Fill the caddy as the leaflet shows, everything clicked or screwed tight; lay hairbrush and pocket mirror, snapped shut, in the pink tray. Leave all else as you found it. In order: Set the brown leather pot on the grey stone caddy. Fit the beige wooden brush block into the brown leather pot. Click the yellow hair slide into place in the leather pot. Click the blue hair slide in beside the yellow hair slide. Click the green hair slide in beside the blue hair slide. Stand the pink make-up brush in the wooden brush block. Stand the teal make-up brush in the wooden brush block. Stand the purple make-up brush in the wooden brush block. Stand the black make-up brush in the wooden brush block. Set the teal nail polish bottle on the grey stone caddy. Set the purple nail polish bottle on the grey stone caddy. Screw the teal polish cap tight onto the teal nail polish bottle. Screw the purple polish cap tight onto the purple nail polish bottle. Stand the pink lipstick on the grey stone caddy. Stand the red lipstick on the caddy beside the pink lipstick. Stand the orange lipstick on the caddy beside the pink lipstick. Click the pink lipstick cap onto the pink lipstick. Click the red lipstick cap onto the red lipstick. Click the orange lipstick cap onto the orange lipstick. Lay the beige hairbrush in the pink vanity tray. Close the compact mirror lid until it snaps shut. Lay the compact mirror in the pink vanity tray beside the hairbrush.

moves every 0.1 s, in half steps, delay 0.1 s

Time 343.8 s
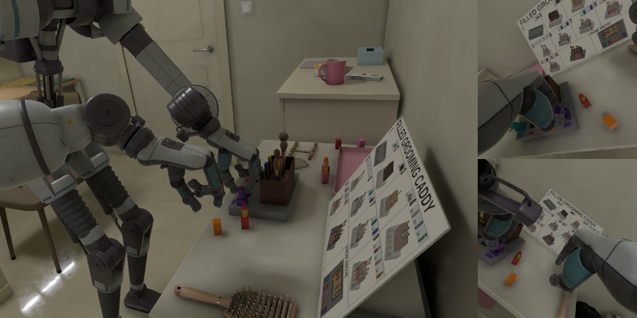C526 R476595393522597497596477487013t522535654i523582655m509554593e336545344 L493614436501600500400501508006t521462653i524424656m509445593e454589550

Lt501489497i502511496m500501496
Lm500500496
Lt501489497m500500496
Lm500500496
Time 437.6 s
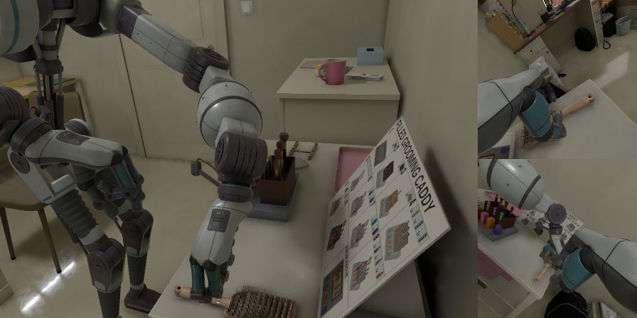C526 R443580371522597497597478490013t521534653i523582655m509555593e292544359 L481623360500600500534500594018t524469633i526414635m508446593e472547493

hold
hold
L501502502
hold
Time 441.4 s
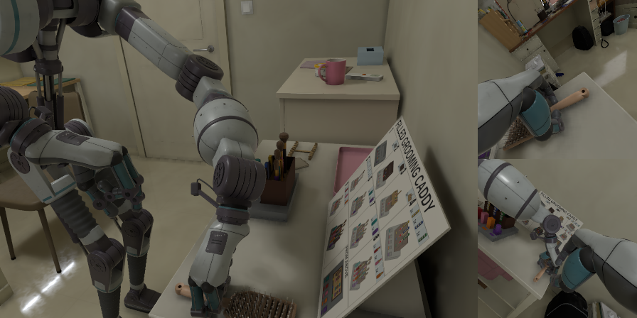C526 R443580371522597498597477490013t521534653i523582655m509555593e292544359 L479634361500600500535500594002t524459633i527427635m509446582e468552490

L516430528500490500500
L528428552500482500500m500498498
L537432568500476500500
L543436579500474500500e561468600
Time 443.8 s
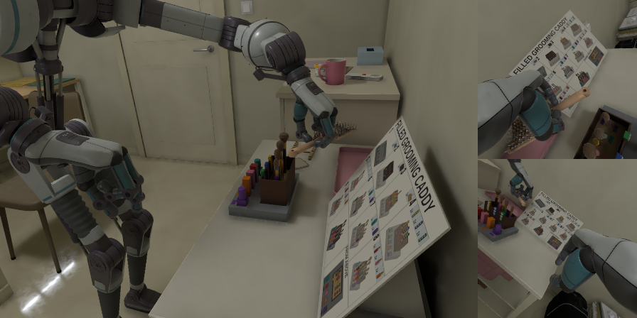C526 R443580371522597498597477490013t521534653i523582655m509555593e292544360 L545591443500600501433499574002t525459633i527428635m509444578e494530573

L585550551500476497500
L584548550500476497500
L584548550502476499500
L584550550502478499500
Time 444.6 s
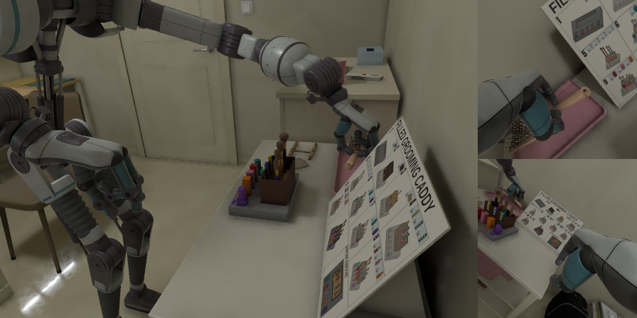C526 R443580371522597498597478490013t521534653i523582655m509555593e292544359 L580611464500600502412499548002t525459633i527428635m509444578e493536570

L565536537500482497500
L554534530500484497500
L545536525500486497500
L527538514500492497500
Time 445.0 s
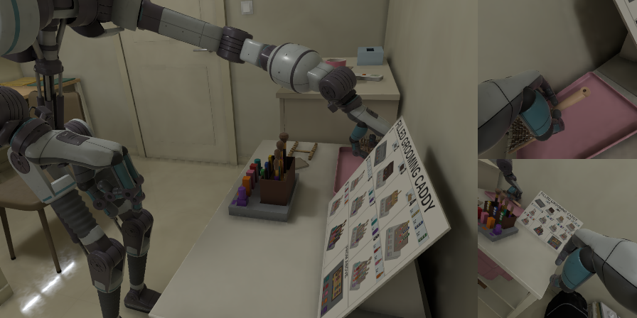C526 R443580371522597497597478490013t521534653i523582655m509555593e292544359 L594619473500600502407499536002t525459633i527428635m509444578e493538564

L512534505
L503522500
L502510499
hold
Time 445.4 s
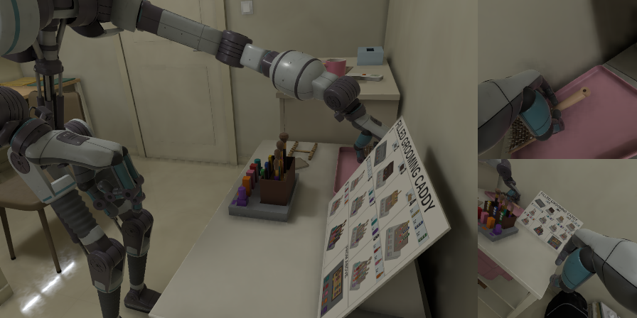C526 R443580371522597497597478490013t521534653i523582655m509555593e292544359 L597626475500600502406500533002t525459633i527428635m509444578e492541560

hold
hold
hold
L498512501500498500500e500498494
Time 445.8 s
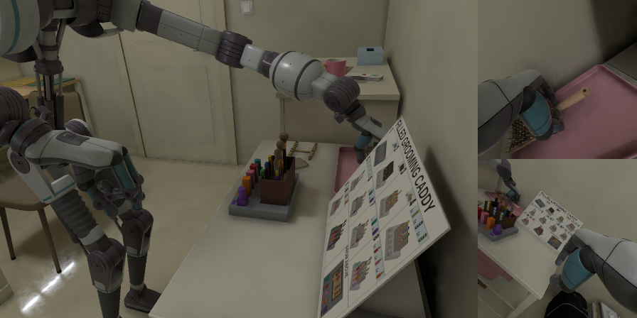C526 R443580371522597498597477490013t521534653i523582655m509555593e292544359 L598626475501600502406500533002t525459633i527428635m509444578e492542560

L498524501e499504490
L498532501e497510487
L498532501
L500524500
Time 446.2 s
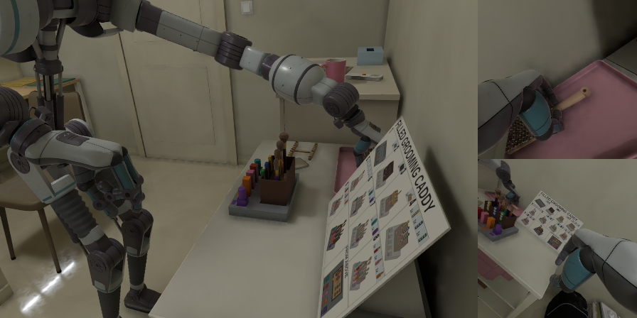C526 R442580371522597498597478490013t521534653i523582655m509555593e292544359 L597631475500600502405500532002t525459633i527428635m509444578e492542558

L499518498
hold
hold
hold
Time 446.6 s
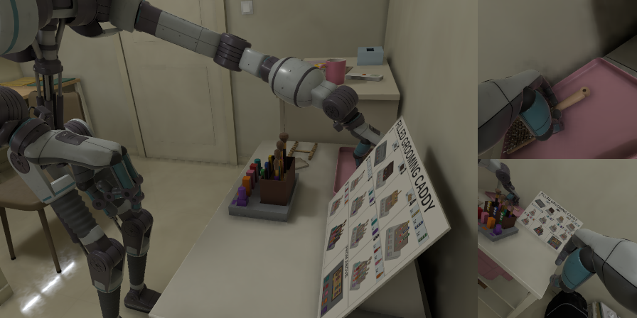C526 R442580371522597497597477490013t521534653i523582655m509555593e292544359 L597633475501600502405500532002t525459632i527428635m509444578e491544557

hold
L498506501t501492497i502509496
L498500501t500497499i500503499
L497498500t500501500i499500500
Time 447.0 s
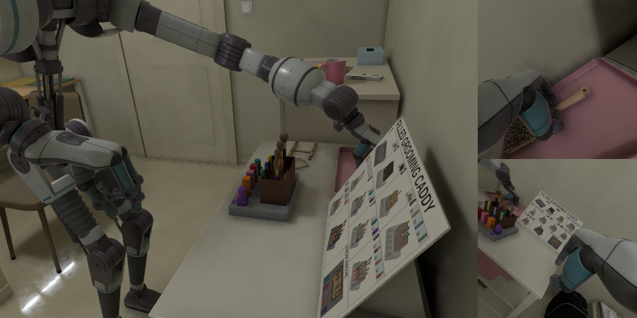C526 R442580371522597498597478490013t521534653i523582655m509555593e292544360 L597633475501600502405500532002t525459632i528428635m509444578e491544557

Li500499500
Lt500501500i500499500
L500500500t500501500i500498500
Lt500503500i499496500
L500498500t500507501i499492500m500501504
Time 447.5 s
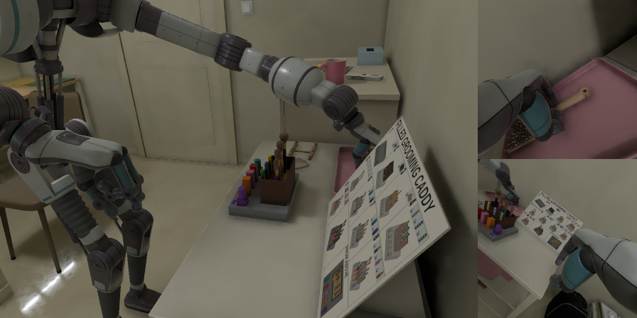C526 R442580371522597498597477490013t521534653i523582655m509555593e292544359 L597632475501600502405500532004t525460632i527426635m509444578e491543558

L500484500i499493500m500502508
L500468500t500503500m500502509
L500460500m500500508
L500464503i500499500m500499506
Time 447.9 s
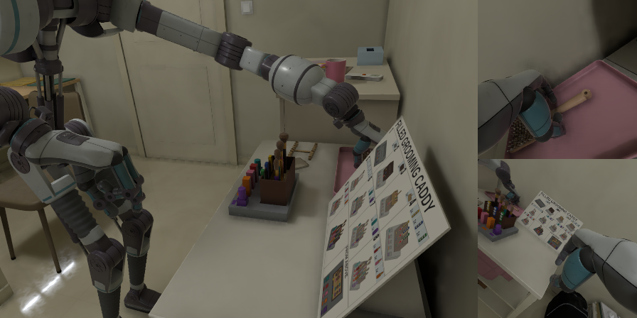C526 R443580371522597498597477490013t521534653i523582655m509555593e292544359 L597629475501600502405500532014t525466633i526418635m509446586e492542559

L501476502m500499504
L502486499
Lm500500501
hold
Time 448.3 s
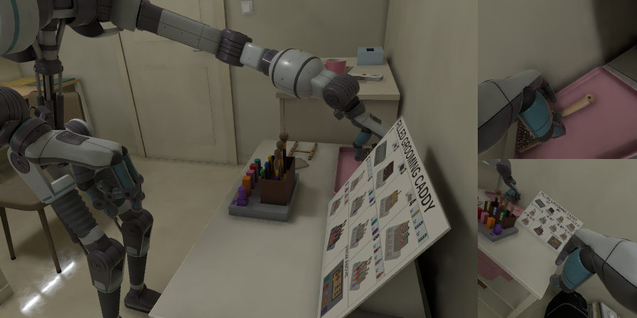C526 R443580371522597498597477490013t521534653i523582655m509555593e292544360 L597624475501600502405500532014t524466633i526417635m509445592e492540561

hold
L488488505
L475476508e503486537
L469466513
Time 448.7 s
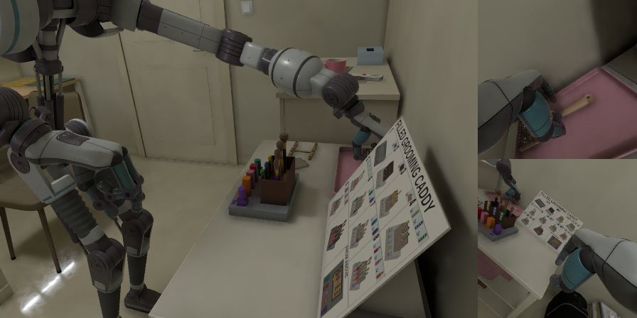C526 R443580371522597498597477490013t521534653i523582655m509555593e292544359 L596622475501600502405500532014t524466633i526417635m509446593e492540562

L466464513
L466468513
L471472509
L484484506501500502500
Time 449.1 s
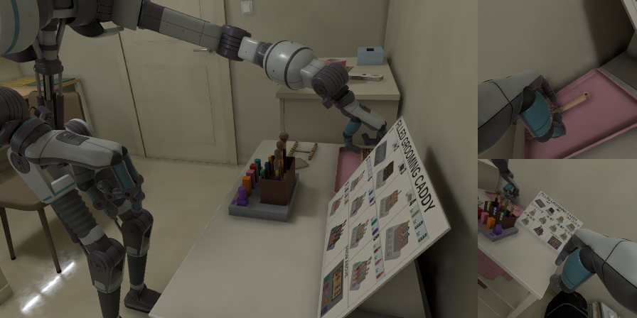C526 R442580371522597498597477490013t521534653i523582655m509555593e292544360 L589615478502600502405501532014t524466633i526417635m509446593e492537573

hold
hold
hold
Lt500500501i500500501
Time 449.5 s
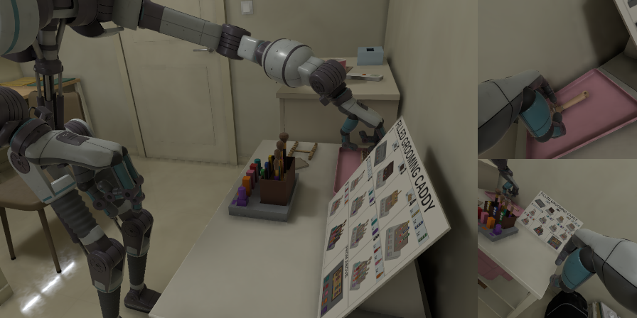C526 R443580371522597498597477490013t521534653i523582655m509555593e292544360 L588614478501600503405500532014t524466633i526417635m509446593e492537575

Lt500503505i499495507
Lt500516516i497481517
Lt501532519i496465517
Lt501539512i498466509
Lt498530503i499476500
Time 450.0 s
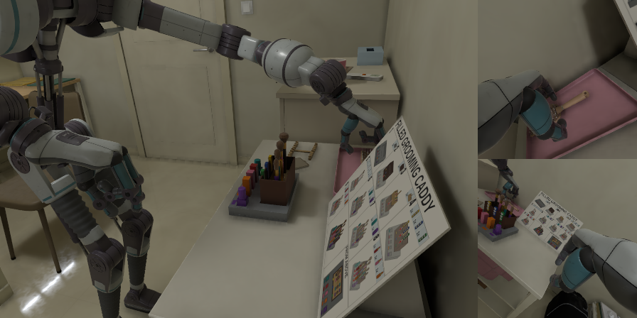C526 R443580371522597497597477490013t521534653i523582655m509555593e292544359 L588614478501600503405500532043t525484649i522394653m509446593e492537575

Lt496515499i500490498
Lt497505499
hold
Lt500499501i500502501
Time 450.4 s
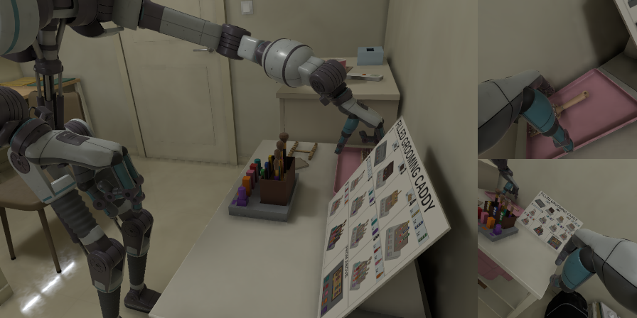C526 R443580371522597498597477490013t521534653i523582655m509555593e292544359 L588614478501600503405500532085t522514652i521371653m509446593e492537575

L494500502500508500500t500495502i500506502
L485500507500516500500t500493501i500508501
L471500519498524501500t500491501i500510501
L459500526498528501500t500490500i500510500
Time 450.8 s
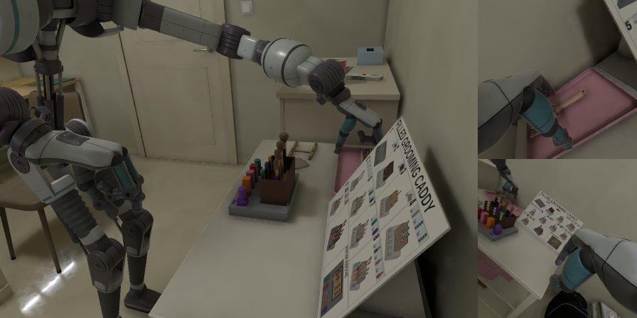C526 R443580371522597498597477490013t521534653i523582655m509555593e292544359 L586614479501600503408500539074t522507653i521379655m509446593e491536577

L445500534498532501500t500490500i500509500e483488572
L434500537498536501500t500490500i500510500e481484579
L430498544498538501500t500489500i500510500e476482580
L427498544498538504500t500489500i500510500e474484577
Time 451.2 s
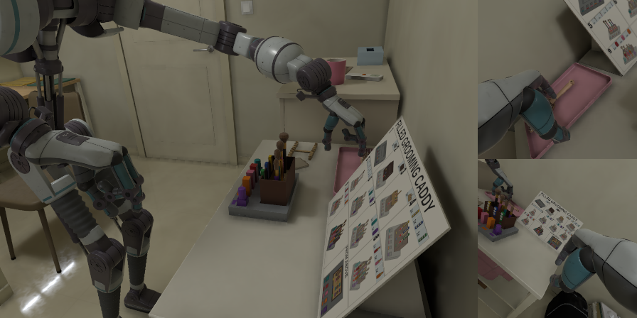C526 R443580371522597498597477490013t521534653i523582655m509555593e292544360 L574614486502600502420500560054t522494654i522392655m509446593e488534591

L428496542498536504500t500490500i500504500e473482573
L428502542498536504500t500498500i500504500e473482567
L433500541500536503500t500498500i500504500e472482560
L436502539498534504500t500497500e474482553
